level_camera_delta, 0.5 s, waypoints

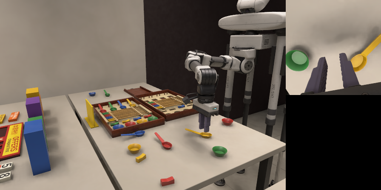R 245 410 814, 0 100 0, -38 0 92, 23. Base. Camera 492, -1 30 95, 100 4 0

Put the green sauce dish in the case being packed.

R539506428500525500538 B500500500
